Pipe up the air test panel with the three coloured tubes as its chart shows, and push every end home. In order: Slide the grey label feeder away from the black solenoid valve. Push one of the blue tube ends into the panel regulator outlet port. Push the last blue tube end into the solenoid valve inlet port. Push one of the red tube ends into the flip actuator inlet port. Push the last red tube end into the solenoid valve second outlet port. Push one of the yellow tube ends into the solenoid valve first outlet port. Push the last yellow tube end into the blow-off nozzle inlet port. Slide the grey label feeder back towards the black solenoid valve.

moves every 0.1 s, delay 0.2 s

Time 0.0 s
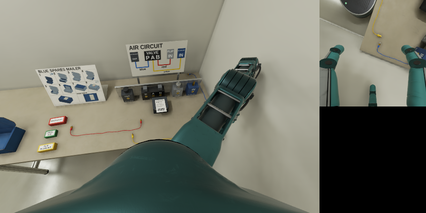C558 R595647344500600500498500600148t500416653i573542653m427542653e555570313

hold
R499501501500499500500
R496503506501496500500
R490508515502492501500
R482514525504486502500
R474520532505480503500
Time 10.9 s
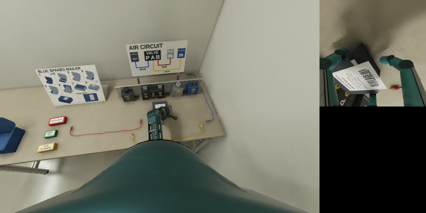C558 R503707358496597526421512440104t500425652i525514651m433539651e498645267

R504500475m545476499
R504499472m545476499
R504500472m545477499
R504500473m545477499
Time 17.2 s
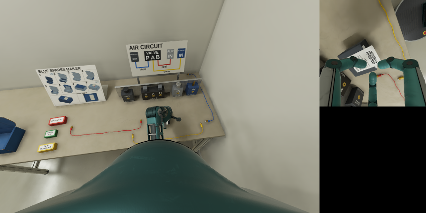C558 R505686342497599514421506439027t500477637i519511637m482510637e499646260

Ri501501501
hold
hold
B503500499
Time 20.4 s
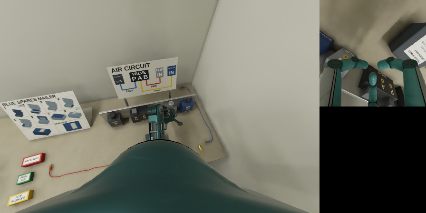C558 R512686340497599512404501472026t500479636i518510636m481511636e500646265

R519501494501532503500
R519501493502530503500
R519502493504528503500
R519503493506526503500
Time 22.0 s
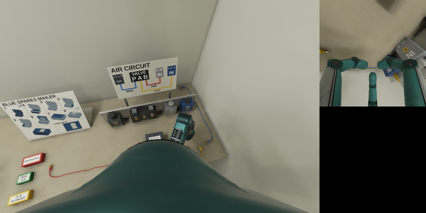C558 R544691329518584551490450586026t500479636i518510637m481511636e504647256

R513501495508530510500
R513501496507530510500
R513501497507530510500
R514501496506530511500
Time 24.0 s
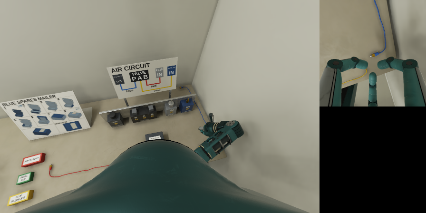C558 R580694316510599502577493437026t500479636i518510637m481511636e533638268

hold
hold
hold
hold
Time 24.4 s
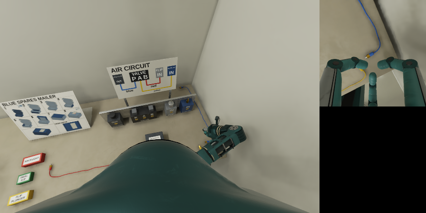C558 R584697315510599501570493428026t500479636i518510637m481511636e533638267

hold
R502510501501499500500
R505522502
R506532502502499499500
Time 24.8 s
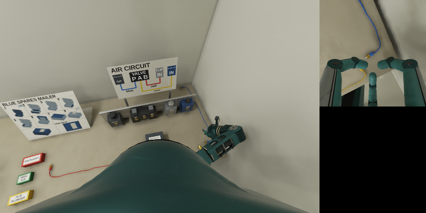C558 R584699315511599501570493429026t500479636i518510637m481511636e534638268

R507537502502499497500
R505535501
R503528500501499499500
R502519500
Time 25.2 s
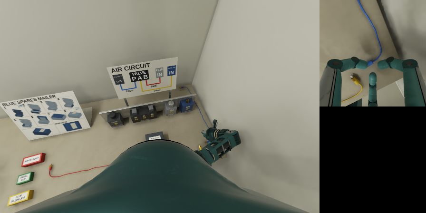C558 R586714316513599503571493430026t500479636i518510637m481511636e538635269

R500512500
R500506500
R499506499
Rm500500502
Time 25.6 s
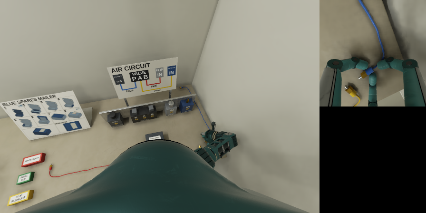C558 R588719317513599505571494430025t500479635i518510636m482511635e541633272

hold
Rt500502502i498499501m501499502
Rt500504501i496498500m503498501
R499505500
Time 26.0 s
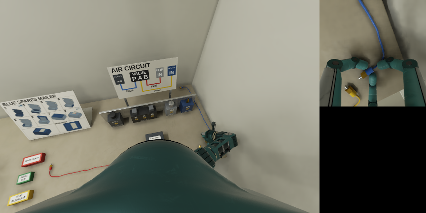C558 R588719317513599504571494430025t500479635i518510636m482510635e541633271

Rt500503501i499500500m503498501
R498505499t500503501m503498501
hold
Rt500498501m500500501
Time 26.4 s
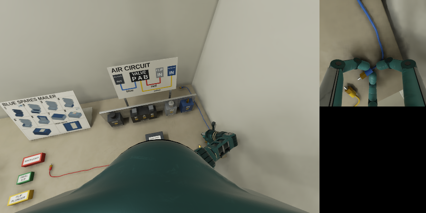C558 R588719317513599505571494430018t500484635i516509636m486508635e541633271

Rt500500499i497498499m501499500
Rt500502499i494497498m504498498
Rt500504498i493496496m506497497
hold
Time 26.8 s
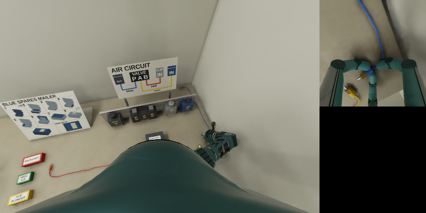C558 R588719317514599505571493430016t500485635i515509635m487508634e541633271

hold
hold
R499498500500499500500
R500491501501498500500
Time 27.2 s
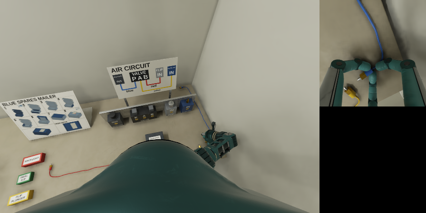C558 R588719317514599505571493430013t500486634i513508634m488507634e541633271

R500481505502494498500
R499473509502489496500
R496467514502482493500
R494463518503477490500
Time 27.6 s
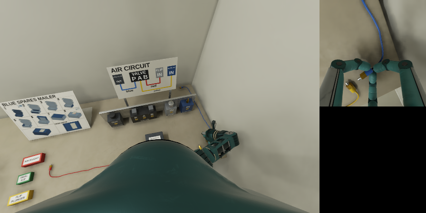C558 R587712319516598508577493437010t500485635i510506632m488507635e537635270

R495461521503474489500
R496460522503472488500
R496460522504472487500
R495461522504472485500
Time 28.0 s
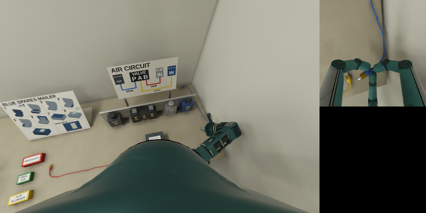C558 R586694328527594521593480470010t500485635i509505632m488507634e533637271

R496463523504473482500
R497465523505474480500
R497466522505475479500
R497467522505476478500
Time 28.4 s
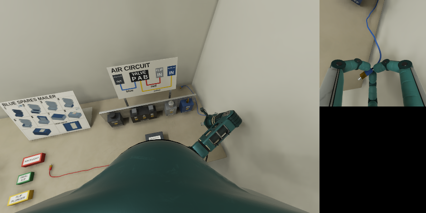C558 R584678338537583541590456506010t500485635i509505632m488507634e530638273

R497467521503476477500
R497467519501477477500
R497466519500477476500
R496465519498477476500
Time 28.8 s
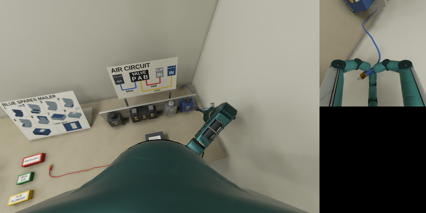C558 R583662347544566560563429532010t500485635i509505632m488507634e527638275

R496464520496478476500
R497464520494478475500
R497463521492479475500
R497462521490480475500
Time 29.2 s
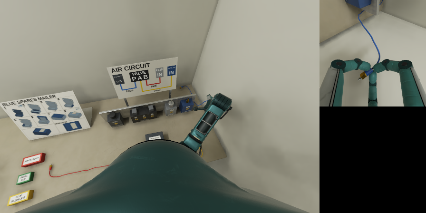C558 R581644357543552573513416553010t500485635i509505632m488507634e526637280

R497460522489481476500
R496458523488481477500
R495458523488483479500
R494458522488485480500
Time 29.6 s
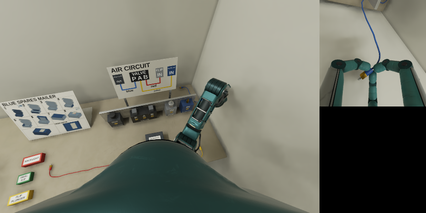C558 R579626367539550577467430563010t500485635i509505632m488507634e526631290

R494457521489486480500
R494457522490486480500
R495458522491486478500
R496459522493485476500
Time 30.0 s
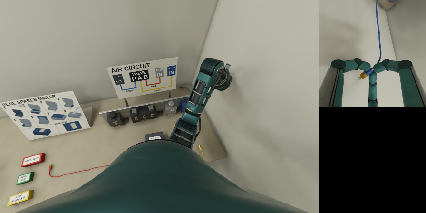C558 R577610376538551577439451563010t500485635i509505632m488507634e526621303

R496460523494485474500
R495460523495486473500
R495460523495487471500
R496460523496487470500
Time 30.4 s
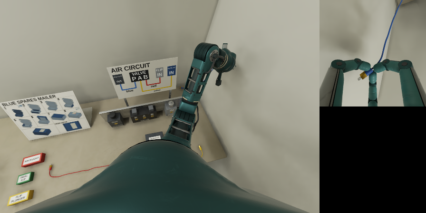C558 R575592386539545581414486549010t500485635i509505632m488507634e523615309

R496460523497488469500
R496461522497489470500
R496463520497491472500
R496466518498492475500
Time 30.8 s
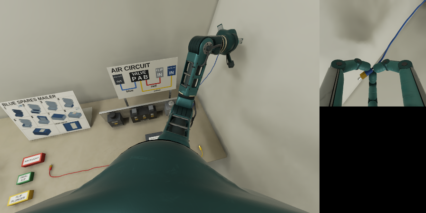C558 R574574396541532585410530532010t500485635i509505632m488507634e521612313

R497475514499494481500
R498483509500496487500
R499492504501498493500
hold
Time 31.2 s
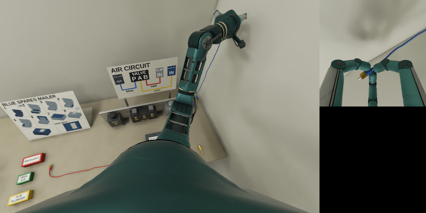C558 R572562403541521589421557523010t500485635i509505632m488507634e521610314

R500500500
R500499500500500500500
R500500500
hold
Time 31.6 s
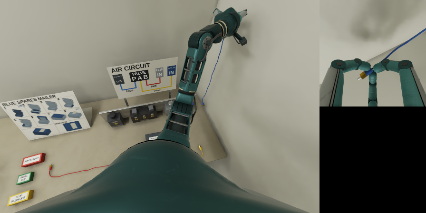C558 R572562403541520589422558523010t500485635i509505632m488507634e521610314

R500500495
R501500489500500501500
R503500480500502501500
R505500472500503500500
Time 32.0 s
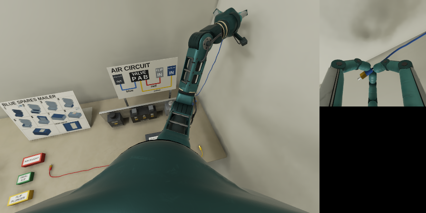C558 R572562401541521589421557523010t500485635i509505632m488507634e522611313

R505500467500504500500
R506500464500504500500
R506500463500504500500
R506500463500504501500t500504498i499499501m505497498
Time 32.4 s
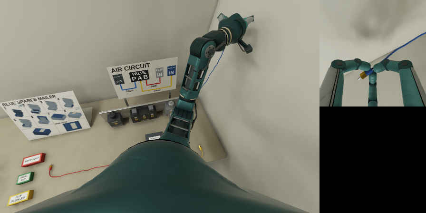C558 R575562387546521586423557528010t500485635i509505632m488507634e523616309

R504499463500504501500
R501500464499504500500
R495500465499504500500
R489500467499504500500t500505498m505496497
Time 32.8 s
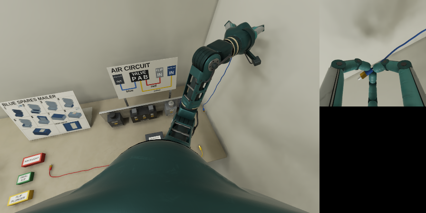C558 R576562369551521583424557532009t500485635i508505633m488507635e524621304

R484500468498505500500
R481501469498506500500
R480500471498507501500
R480500472497509502500
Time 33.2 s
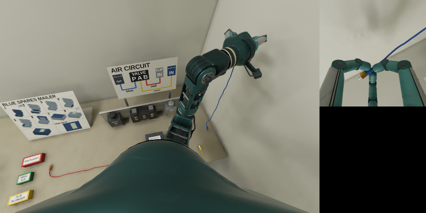C558 R571562356557522579426557536009t500486636i508505633m488507636e520624302

R480502475496511502500
R480505479494511503500
R478512482492511504500
R476519485491510505500
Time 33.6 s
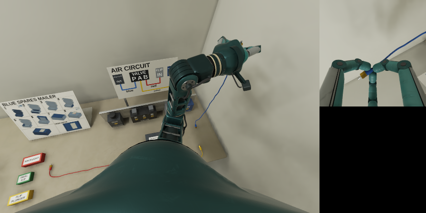C558 R563564344567529569430557543009t500486636i508505633m488507636e511623306

R472527488489507506500
R469534490488504506500
R467538491488502504500
R467540492489500503500
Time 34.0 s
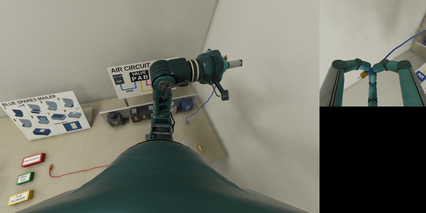C558 R551576338570543556431559542009t500486636i508505633m488507636e498626303

R468541492490498502500
R469541492491496502500
R470542492492495501500
R470542491493493501500
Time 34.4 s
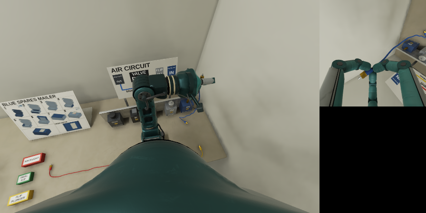C558 R537594334568553551428562531009t500486636i508505633m488507636e490636288

R470541491494491501500
R469541492495489502500
R468540493495487503500
R467539494495485505500
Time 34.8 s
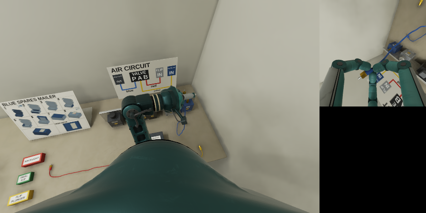C558 R523612330561558554425564516009t500486636i508505633m488507636e490644268

R465537496496484506500
R463536497496483508500
R462534498495483510500
R462533498494484511500
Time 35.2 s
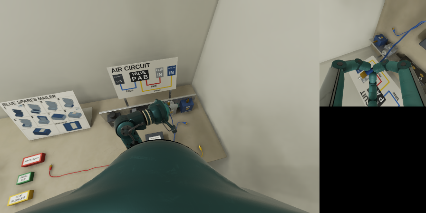C558 R507629328542566563419558494009t500486636i508505633m488507636e496647253

R461533499493485510500
R461534499492487509500
R460534501492489507500
R460535502492491506500
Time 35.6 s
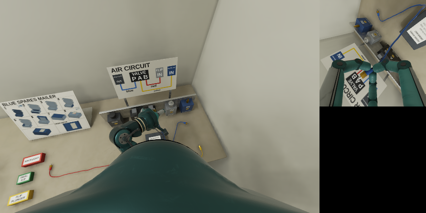C558 R487646327516578561415543468009t500486636i508505633m488507636e500647248

R460536503491492505500
R459536503491493503500
R459535503491494502500
R458535503491495502500
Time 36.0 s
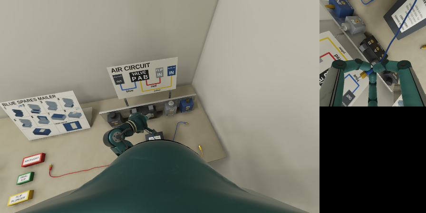C558 R469662328506585552418533454009t500486636i508505633m488507636e497647250

R458536503491495502500
R458536503492495501500
R458535503492496501500
R459535503492496501500
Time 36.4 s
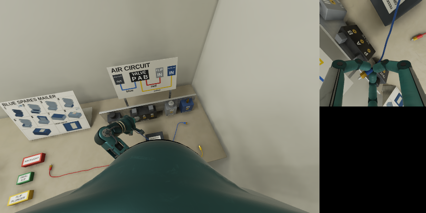C558 R453676329502591542421527445009t500486636i508505633m488507636e488646256

R459536503493495501500
R459536503494494502500
R462535503494495502500
R467535503495496502500
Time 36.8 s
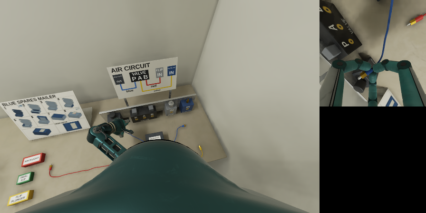C558 R434692330498595532424520438009t500486636i508505633m488507636e477642263

R476534504496497502500
R486532506497498502500
R494527506498498502500
R498521505
